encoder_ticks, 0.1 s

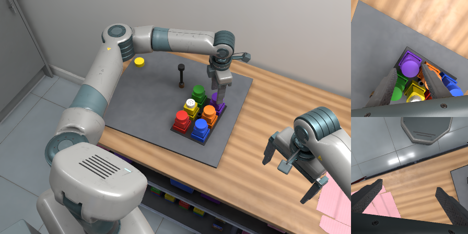R joints 112 32 -90 112 -68 94 -99, 510 -115 1098, 0 0 -100, 0 100 0, 128. L joints 88 47 -88 92 89 -91 -159, 653 315 914, 0 0 -100, -41 -91 0, 60. Torso joints 664. Base. Camera 68 -253 1958, 31 46 -83, 81 -59 -2
3325,2417,1026,3327,1273,3117,920,128,3052,2581,1048,3095,3056,1015,235,60,664,0,0,2048

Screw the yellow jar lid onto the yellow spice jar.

3326,2416,1027,3328,1273,3117,921,128,3092,2624,1070,3100,3086,963,317,63,664,0,0,2048
